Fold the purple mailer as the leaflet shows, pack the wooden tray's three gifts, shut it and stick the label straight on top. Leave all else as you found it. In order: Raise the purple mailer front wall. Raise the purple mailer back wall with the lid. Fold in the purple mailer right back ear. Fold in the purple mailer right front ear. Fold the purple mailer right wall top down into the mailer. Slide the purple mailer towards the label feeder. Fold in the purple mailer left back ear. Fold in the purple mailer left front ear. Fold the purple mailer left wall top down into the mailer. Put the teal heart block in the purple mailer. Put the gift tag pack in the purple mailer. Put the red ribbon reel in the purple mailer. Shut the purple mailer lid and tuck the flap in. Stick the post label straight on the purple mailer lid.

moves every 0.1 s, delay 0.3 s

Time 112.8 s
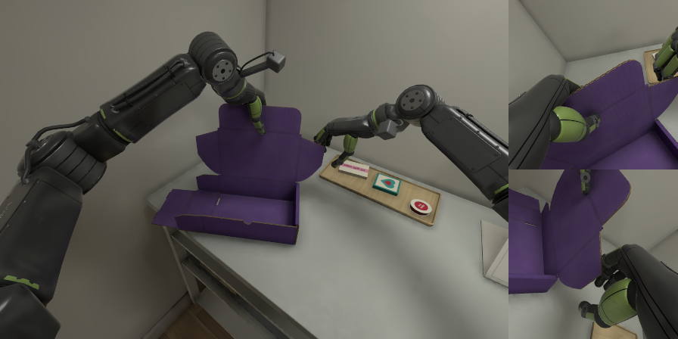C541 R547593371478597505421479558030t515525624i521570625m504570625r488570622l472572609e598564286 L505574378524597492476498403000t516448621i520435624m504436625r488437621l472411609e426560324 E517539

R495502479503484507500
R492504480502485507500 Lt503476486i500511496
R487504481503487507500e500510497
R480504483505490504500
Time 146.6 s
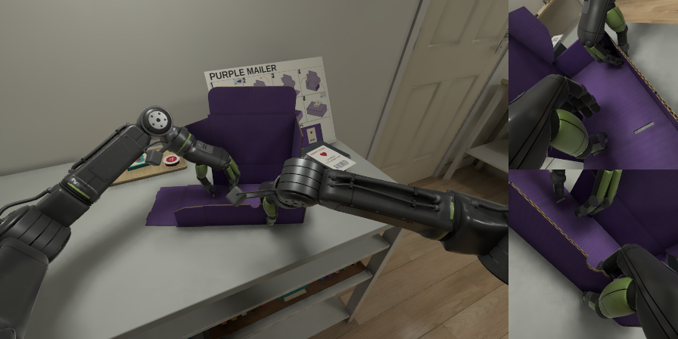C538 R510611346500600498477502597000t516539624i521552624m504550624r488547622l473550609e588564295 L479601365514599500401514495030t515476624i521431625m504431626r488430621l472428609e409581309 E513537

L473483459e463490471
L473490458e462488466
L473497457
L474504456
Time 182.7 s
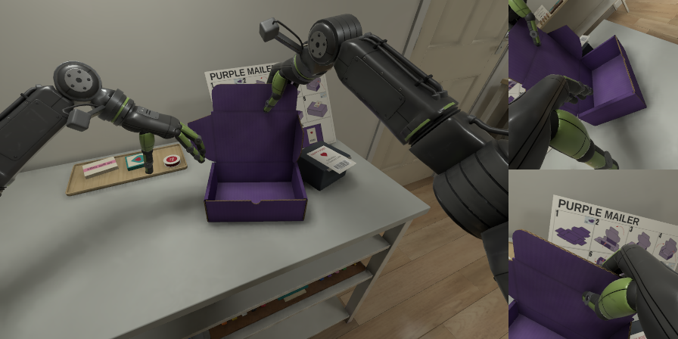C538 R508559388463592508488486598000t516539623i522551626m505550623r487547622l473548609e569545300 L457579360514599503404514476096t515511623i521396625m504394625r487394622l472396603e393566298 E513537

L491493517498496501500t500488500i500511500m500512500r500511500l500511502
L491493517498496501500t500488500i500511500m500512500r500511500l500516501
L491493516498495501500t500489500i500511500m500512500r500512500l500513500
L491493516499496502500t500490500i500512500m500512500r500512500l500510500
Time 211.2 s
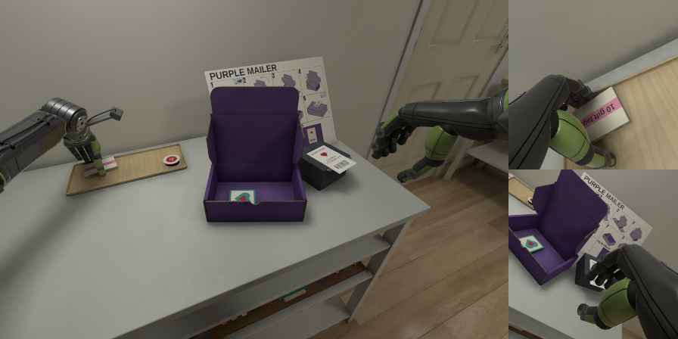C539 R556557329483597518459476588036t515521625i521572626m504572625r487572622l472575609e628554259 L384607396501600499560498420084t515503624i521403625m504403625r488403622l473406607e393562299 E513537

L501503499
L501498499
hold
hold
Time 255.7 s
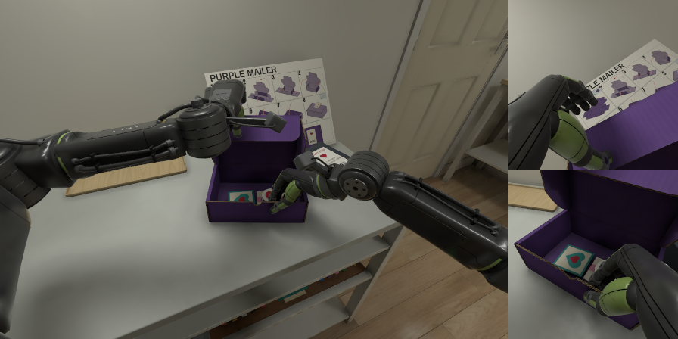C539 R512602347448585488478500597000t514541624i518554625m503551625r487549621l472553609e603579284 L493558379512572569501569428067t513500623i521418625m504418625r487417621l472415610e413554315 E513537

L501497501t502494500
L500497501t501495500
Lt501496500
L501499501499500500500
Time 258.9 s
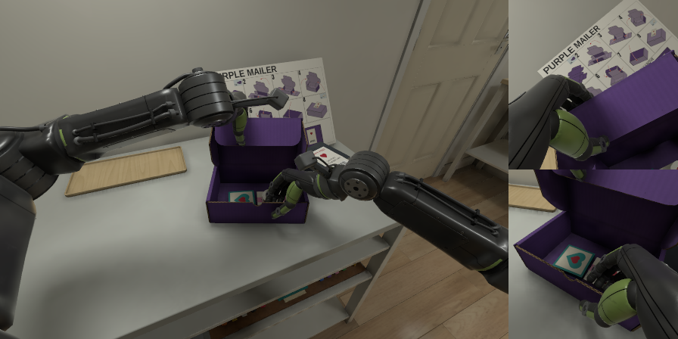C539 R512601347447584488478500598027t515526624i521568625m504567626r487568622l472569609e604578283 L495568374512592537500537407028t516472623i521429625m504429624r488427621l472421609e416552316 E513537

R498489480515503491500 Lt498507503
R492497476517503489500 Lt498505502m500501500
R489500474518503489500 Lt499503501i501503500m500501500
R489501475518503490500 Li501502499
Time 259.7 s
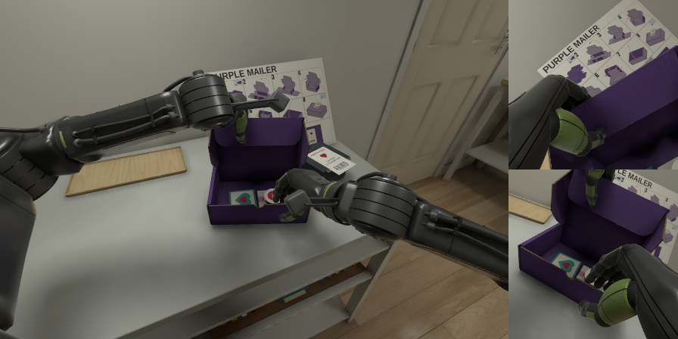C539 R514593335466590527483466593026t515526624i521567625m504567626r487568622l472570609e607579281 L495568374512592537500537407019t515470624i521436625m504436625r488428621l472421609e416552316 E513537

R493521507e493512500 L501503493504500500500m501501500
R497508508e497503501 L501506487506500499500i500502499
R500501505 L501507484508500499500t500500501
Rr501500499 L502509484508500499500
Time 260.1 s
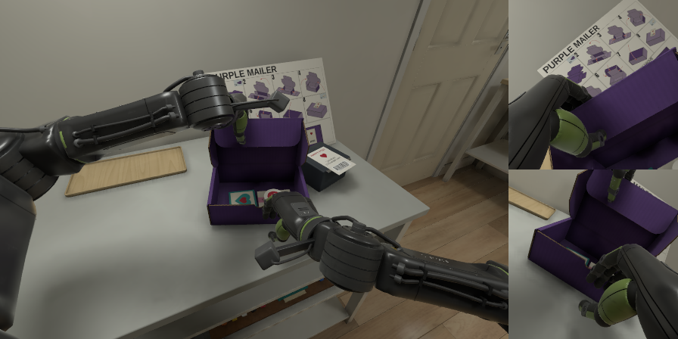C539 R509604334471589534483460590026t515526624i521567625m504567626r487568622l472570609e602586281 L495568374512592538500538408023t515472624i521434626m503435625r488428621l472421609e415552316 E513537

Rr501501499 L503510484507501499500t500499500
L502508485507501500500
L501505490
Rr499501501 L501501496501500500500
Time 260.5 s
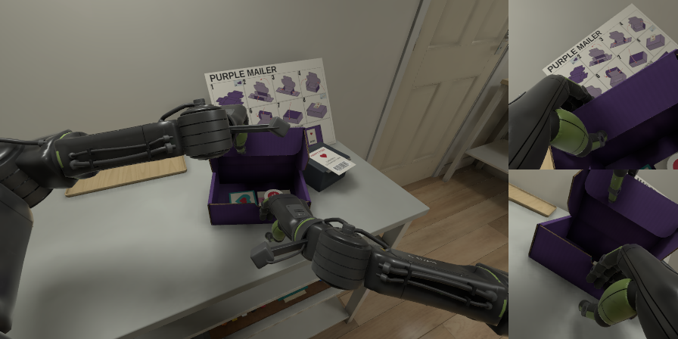C539 R508605336471589534483460590026t515526624i521567625m504567625r488567621l472570609e602586282 L495572368514587548501549413025t515474625i521433626m504434626r488428621l472421609e413556315 E513537

Rm500502500
hold
R501499500 L501500498501500500500
R506499499500498500500 L502502494503499500500e501500501
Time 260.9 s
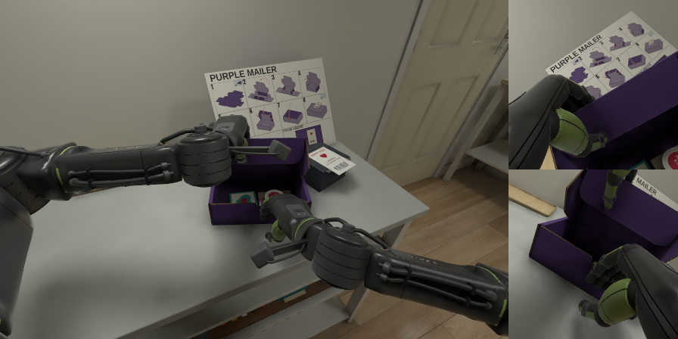C539 R508605336471589534483460590026t515526624i521567625m504567625r487568622l472570609e602586282 L495574365514584552500553415027t515475625i521433626m504434626r488428621l472421609e413557315 E513537

R511499498500497500500 L502505490506498500500
R514498497500497500500 L503507487507498500500
R515498497500497500500 L503507487507498500500
R518499498 L502507488507498501500
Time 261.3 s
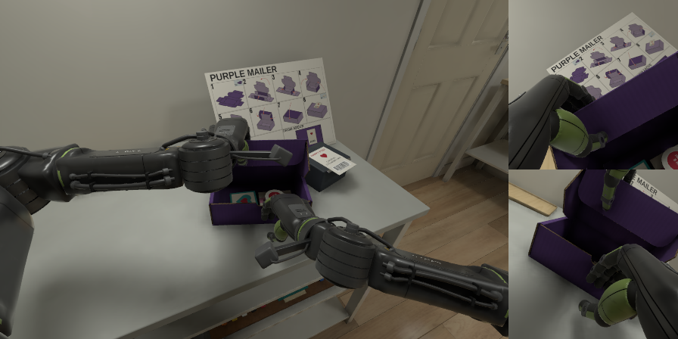C539 R511605336470589533480460590026t515526624i521567625m504568625r487568622l472570609e604585280 L496575363513581558502558419027t515475625i521433626m504434626r488428621l472421609e413558315 E513537

R522499499 L502508487507498501500
R524500500 L502509485505499500500
R522499500m500499500 L501509485
R513499499 L501506490501500500500
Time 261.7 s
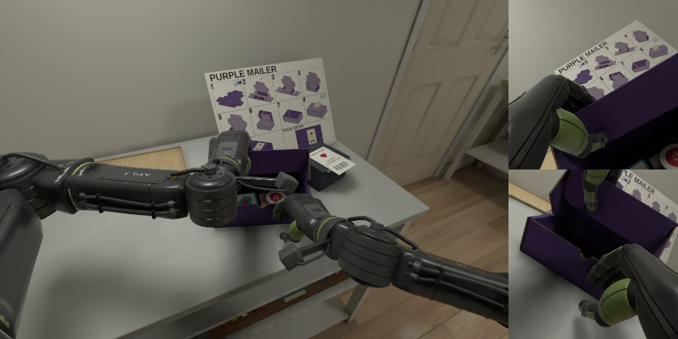C539 R518605336469589532478460589027t515526624i521567625m504568625r487568622l472570609e612583274 L496578359511575565504565424027t515475625i521433626m504433626r488428621l472421609e416561316 E513537

R504499499 L500502496
hold
R500499500
R502497499500499500500 L500499499500499500500
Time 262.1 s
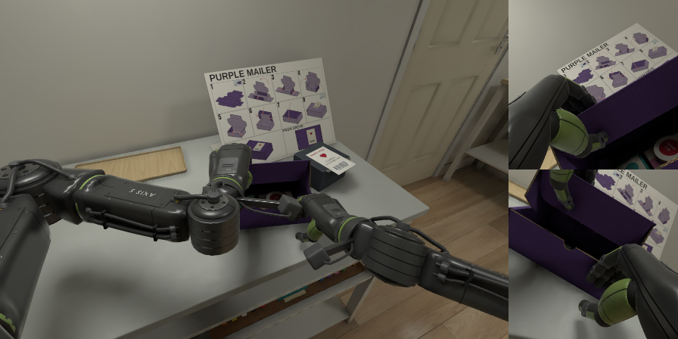C539 R524605336469589532478460589026t515526624i521567625m504567625r487568622l472570609e616582270 L497581355511573567504567426027t515475625i521433626m504433626r488428621l472421609e417564317 E513537

R513490497500496500500e514484489 L503499494500495500500e514498507
R525481494499493501500 L505500489500491500500
R528474493496495502500 L505503488500493500500
R525470493493498503500 L503507489499497500500
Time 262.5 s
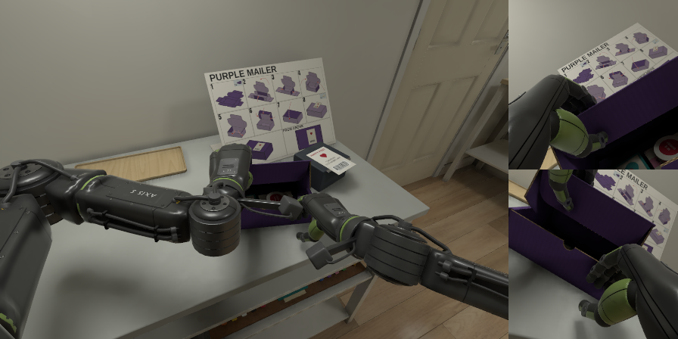C539 R527604336468589531476460589026t515526624i521567625m504567625r487568622l472570609e619579268 L497581354509573567506567426027t515475625i522433626m504433626r488428621l472421609e420564318 E513537

R519467493491499504500 L500510491495500500500
R516465493489501504500 L500511493491500499500
R515465493488502504500 L500510495488500498500
R514467493488502504500 L500509496486500498500
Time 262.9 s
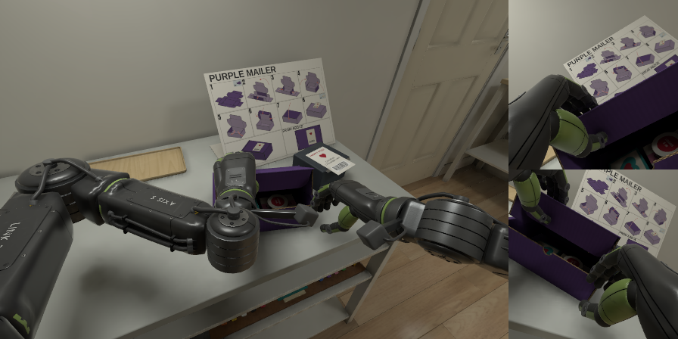C539 R537592333463590522473467591026t515526624i521567625m504567625r487568622l472570609e627567260 L498584350504575565511565425027t514475625i522433625m504433626r488428621l472421609e425566320 E513537

R508480495493501503500 L499508497485500498500e495499499
R502493498 L499507499485500498500
L499504500491500498500
L499502500497500499500
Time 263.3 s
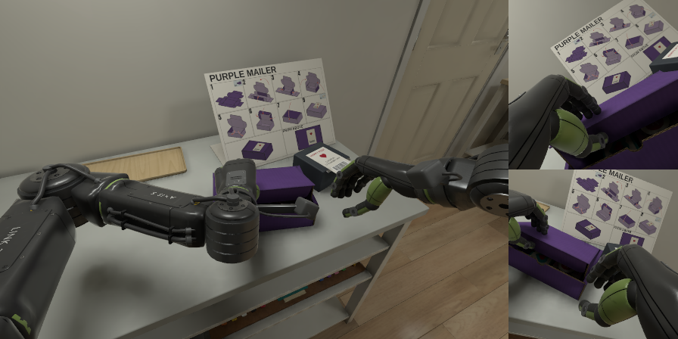C538 R543579330459591509477480595026t515526624i521567625m504567625r487568622l472570609e629559258 L499588347507587549512548413028t514477625i521436625m504432626r488428621l472421609e424567320 E513537

hold
L499500500
hold
hold
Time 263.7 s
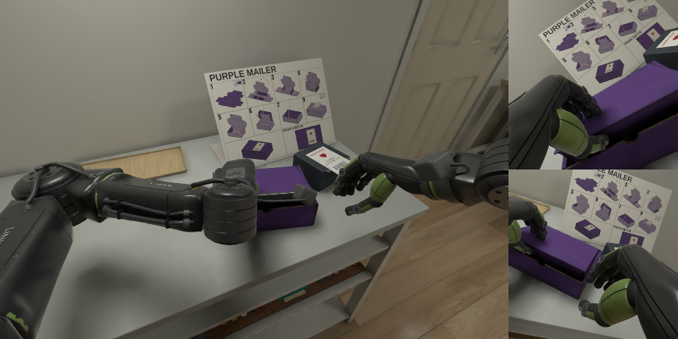C538 R543579330459591509477480595026t515526624i521567625m504567625r487568622l472570609e629559258 L499589347508590542513541410030t514479625i521436625m504432626r488428621l472421609e424567319 E513537

R498499499
hold
R498499499
hold
hold
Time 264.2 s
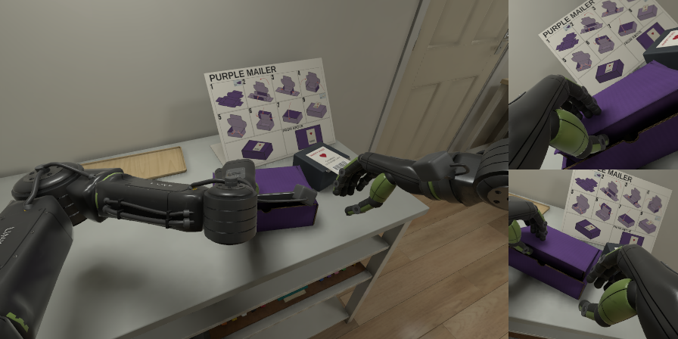C538 R543579330459591509477480595026t515526624i521567625m504567625r487568622l472570609e629559258 L499589347508590542513541410030t514479625i521436625m504432626r488428621l472421609e424567319 E513537

hold
L501500497497500499500t501495499i500498500m500503499r500499500
L503500494495500499500t501499499i500494500m499498499r500497500l500499500
L505499493494500499500t501504499i500489501m500494499r500495500
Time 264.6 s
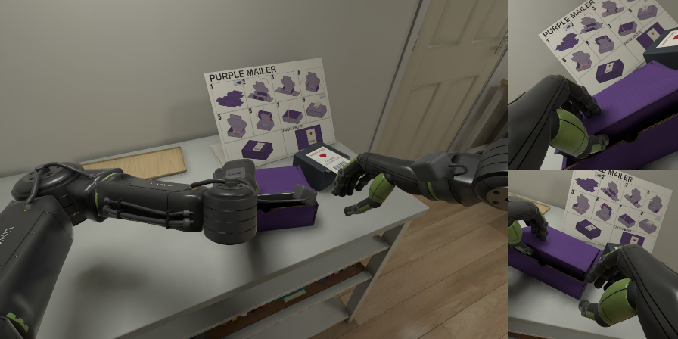C538 R543579330459591509477480595026t515526624i521567625m504567625r487568622l472570609e628559258 L499589347508590542513541410030t514479625i521436625m504431626r488428621l472421609e424567319 E513537

R500499499 L506499492493500499500t501505500i500489501m500494499r500495500e506493503
Re501496500 L504500492492500499500t500505500e504488502
L502502493492500499500m500498500e501487501
L501505494492500498500t500501500m500501500e497490500
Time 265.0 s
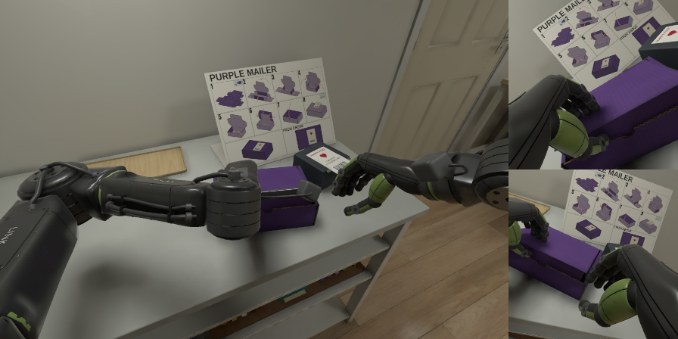C539 R543579330459591509477480595026t515526624i521567625m504567625r487568622l472570609e629559258 L501590343509594533513531406044t515482625i521424626m504422626r488423621l472420609e426566320 E513537

L500507495492500499500m500502499e496494500
L500507497494500499500m500504499e498497499
L500507499496500499500e498497499
L499507499m500505500e499495499
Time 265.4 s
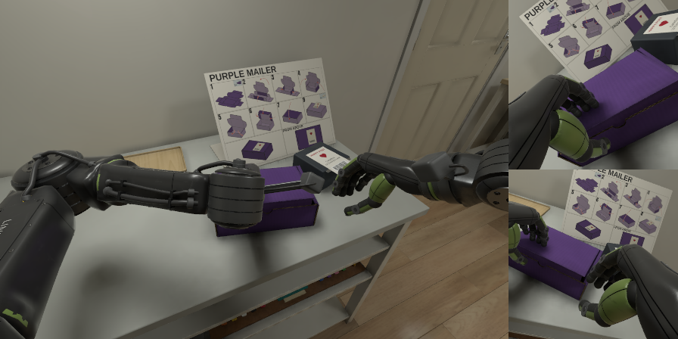C539 R543578330459591509477480595026t515526624i521567625m504567625r487568622l472570609e629558257 L502592341511597523514521403048t515484625i521423626m504419626r488422621l472420609e426561320 E513537

L499507498499500500500m500504500e498497500
hold
hold
hold
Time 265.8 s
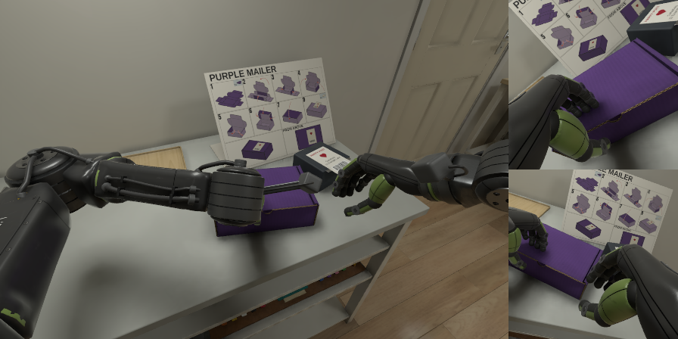C539 R543578330459591509477480595026t515526624i521567625m504567625r487568622l472570609e629558257 L502594341511597520514518403046t515484625i521423626m504422625r488422621l472420609e425559320 E513537

Lm500502500
R501500501501499500500t500498500i500502500m500502500r501502500l500502500 L500497500t500495500i500506500m500506500r500505500l500505500
R508504511508497501500 L500484498m500505500e501488501
R517509522516496502500m500502500 L498471497500501500500t500495499i500507499m500505500r500505500l500505500e497473499
R522512527520495503500 L486471502501504502500t500495499i500507499m500505500r500505500l500505500e482474493
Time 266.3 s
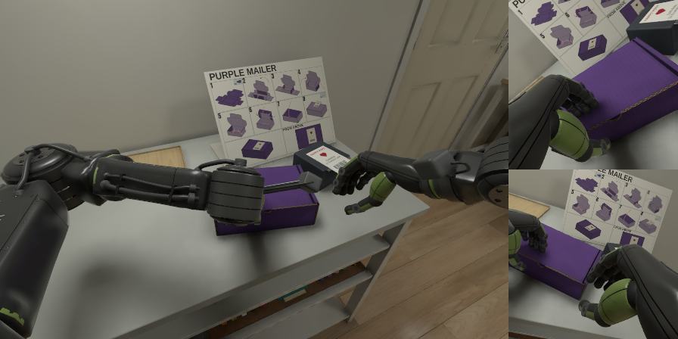C539 R543578330459591509476480595027t515526624i521568625m504567625r487569622l472570609e629558257 L502594341511598519514517403043t515483625i521424626m504425625r488423621l472422609e425559320 E513537

R522512527521494503500 L474479509501508504500t500496500i500506500r500505500l500505500e466487486
R519511527520494502500 L468483512501509504500m500505500r500505500l500505500e459492481
R517511525519495502500 L469486512501509504500t500497500i500504500m500505500r500505500l500505500
R516509522517496502500 L473486510501508503500t500496500i500505500m500505500r500505500l500505500
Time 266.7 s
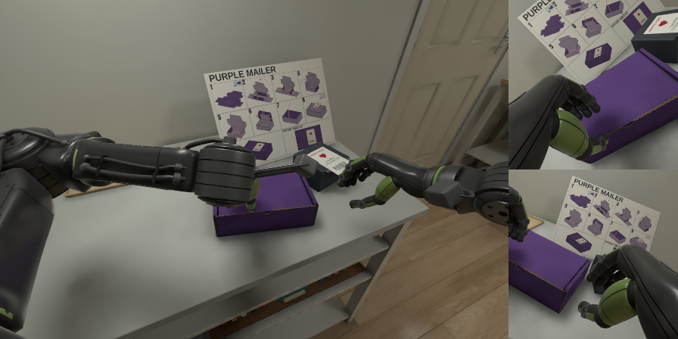C539 R551584342453583529471454584030t515524624i521569625m504569625r488570622l472572609e631565251 L496585342510598519507519402028t515476624i521434625m504432625r488431621l472429609e417551317 E513537

R515506520515497502500 L478487508501507503500t500496500i500505500m500505500r500505500l500505500
R514507519514497501500 L480489508501506503500t500496500i500505500m500505500r500505500l500506500
R514508519514496501500 L478489509501506503500t500496500i500506500m500505500r500505500l500506500
R517509522517495501500 L474487510501508503500t500496500i500506500m500505500r500505500l500506500
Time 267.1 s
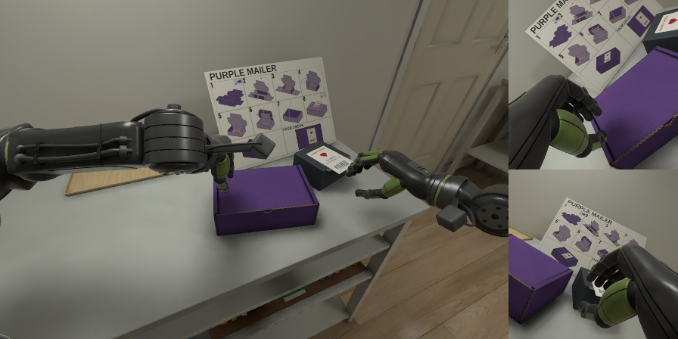C539 R558587353447572546468434568030t515524624i521569625m504569625r488570622l472572609e630572251 L485578346507598520494520402019t515472624i521439626m504438625r488437622l472435609e404549309 E513537

R519513525519495502500 L474487509501508503500t500495500i500506500m500505500r500505500l500506500
R519519525518495502500 L485491505501504502500t499495500i500505500m500505500r500505500l500506500
R517521521516496502500 Lt499495500m500505500r500505500
R510512511 Lt500495500r500504500
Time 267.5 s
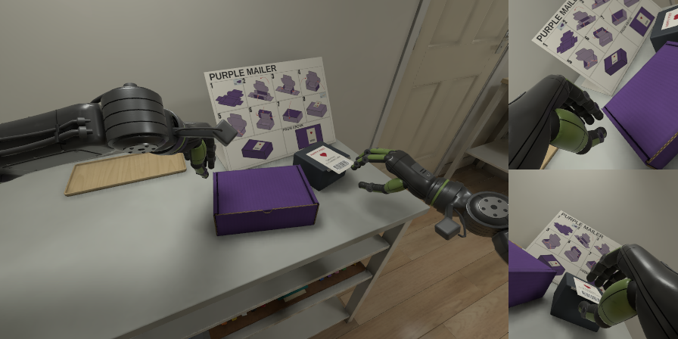C539 R565591364442557557467419548030t515524624i521569625m504569625r488570622l472572609e618597255 L474573351505598520482521404007t516467624i521446626m504445625r488443622l472443609e394549301 E513537

R503502502503500500500 Lt500495500
R500498499501501499500 Lt500495500
Lt500498499i499502499
R500499499 Lt501489496i499507497m500503499
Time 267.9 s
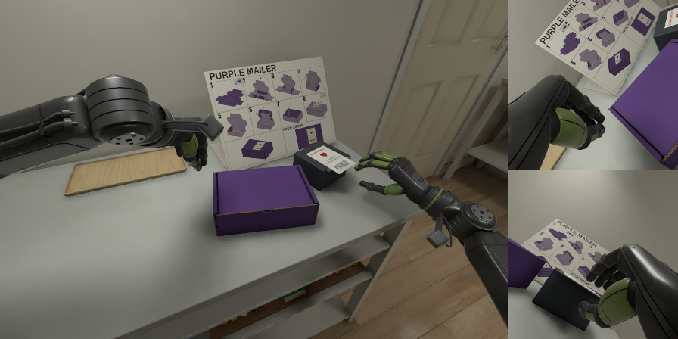C539 R569597370438547563468412534030t515524624i521569625m504569625r488570622l472572609e608606260 L473572351504598520482521404000t515461624i521449626m504450625r488449622l472447609e394549300 E513537

Lt503479491i499512495m500506497
Lt502489496i499507497m500503498
R501498499 L500500499t501498500i499502499m500499500
Lt501499500m501499500
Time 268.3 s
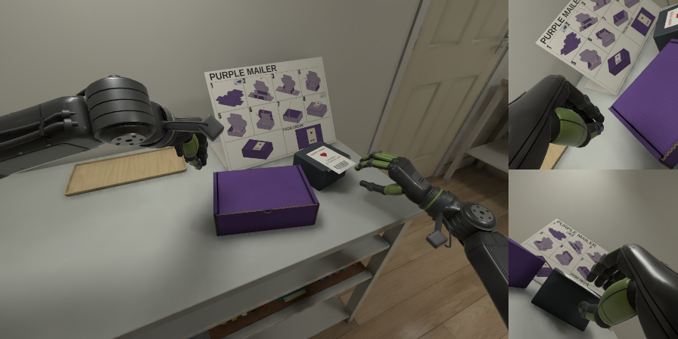C539 R569597370439547563467412534030t515524624i521569625m504569625r488570622l472572609e608606260 L473572351504598521482521404000t514457623i522450625m504451625r488449622l472447609e394549300 E513537

Lt501499499
Li500503499
Lm500501500
hold
R497499505
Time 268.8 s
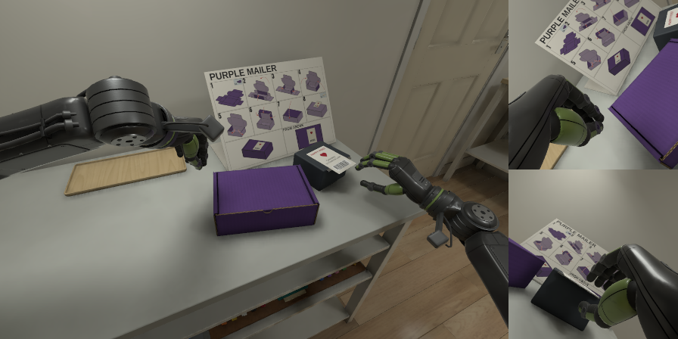C539 R570596370439547563467412534030t515524624i521569625m504569625r488570622l472572609e608605260 L473572351504598520482521404000t515459623i521449625m504450625r488449622l472447609e394549300 E513537

R492499514
R488499517
R488500514
R488500512
R489500511 L500499499
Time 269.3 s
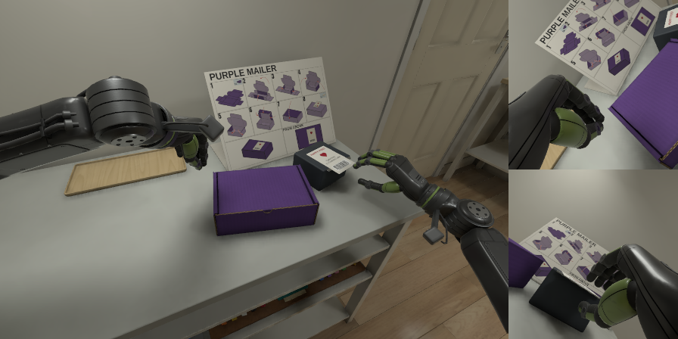C539 R567597374439547563467412534030t515524624i521569625m504569625r488570622l472572609e605605265 L473572351504598521482521404000t515459623i521449625m504451625r488449622l472447609e394549300 E513537

R493499507
R497499502 Lt501497500
R500499500
hold
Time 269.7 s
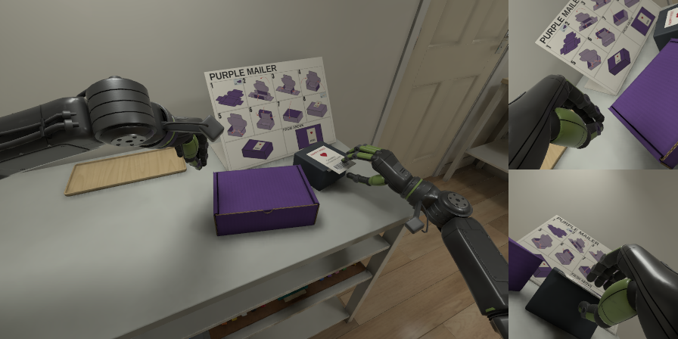C539 R562597379439547563467412534030t515524624i521569625m504569625r488570622l472572609e601604269 L473572351504598521482521404000t515459623i521449625m504451625r488449622l472447609e394549300 E513537

Rt500503500i500499500m500498500r500497500l500498500
Rt500506500i500496500m500495500r500494500l500495500 Lt501497499
Rl500495500
Rt500505500i500496500m500495500r500494500l500495500
Rt500504500i500496500m500495500r500494500l500495500
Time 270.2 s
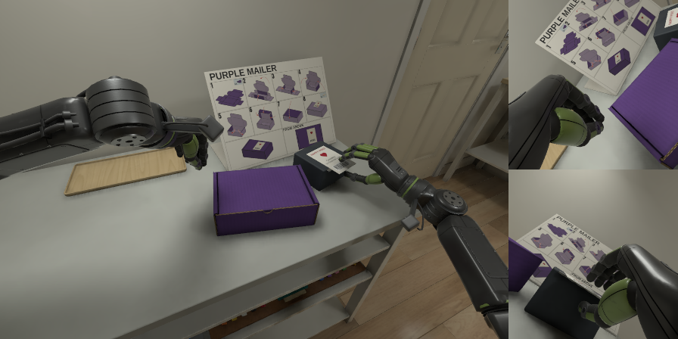C539 R562597380439547563467412534028t515526624i521569625m504568625r488568622l472571609e601604269 L473573351504598520482521404000t515459624i521449626m504450625r488449622l472447609e394549300 E513537

Rt500504500i500496500m500495500r500494500l500495500
Rt500504500i500496500m500495500r500494500l500494500
Rt500505500i500496500m500495500r500494500l500494500
Rt500505500i500496500m500495500r500494499l500494500
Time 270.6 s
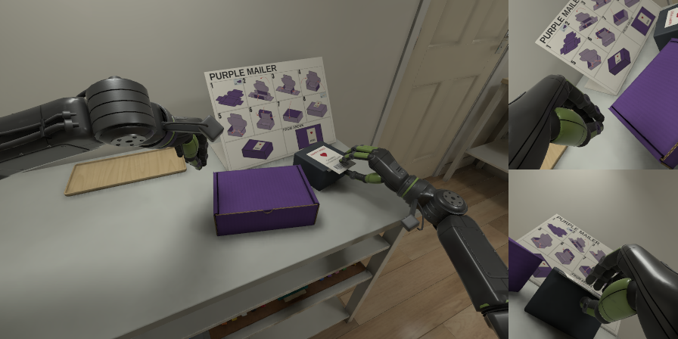C539 R562597380439547563467412534015t515532624i521563625m504561625r488560622l472564609e601604269 L473573351504598520482521404000t515459624i521449626m504450625r488449622l472447609e394549300 E513537

Rt500505500i500496500m500495500r500495499l500494500
Rt500505500i500496500m500500499r500499499
Rt500505500i500495500m500501499
Ri500497500
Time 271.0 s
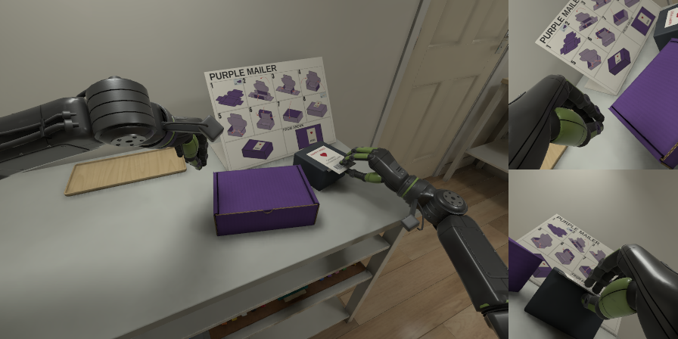C539 R562597380439547563467412534004t515538625i521558625m504556626r488554622l472556609e601604269 L473573351504598520482521404000t515459624i521449626m504450625r488449622l472447609e394549300 E513537

Rt500506498i500497499m500496500l500499500 L500499499
Rt501511495i500494497m500495498 Lt500498499
Rt501515494i499492496m500494498r500498499
hold
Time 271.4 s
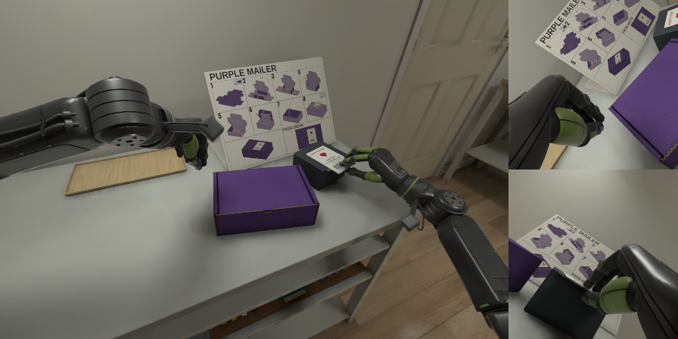C539 R562597380439547563467412534002t515540625i521557626m504557625r488554621l472553609e601604269 L473573351504598521482521404000t515459624i521449626m504450625r488449622l472447609e394549300 E513537

Rt501512496i499492497m501494498
Rt501511496i500492497
hold
hold
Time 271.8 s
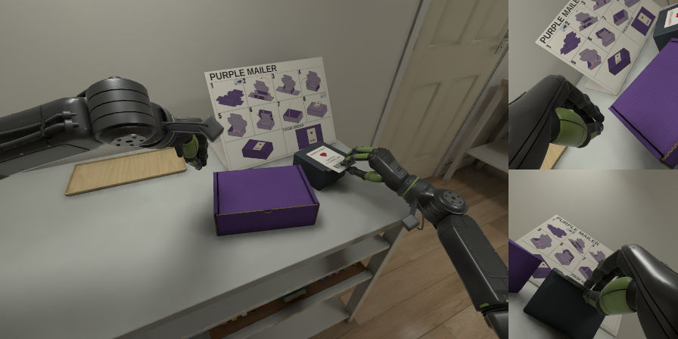C539 R562597380439547564467412534000t515543624i520556625m503556625r488554621l473552609e601604270 L473573351504598521482521404000t514459624i521449625m504450625r488449622l472447609e394549300 E513537

Lt501497499
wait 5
R500496499
R500488498e506492500
R501476498e510487500
R502465497e512485501
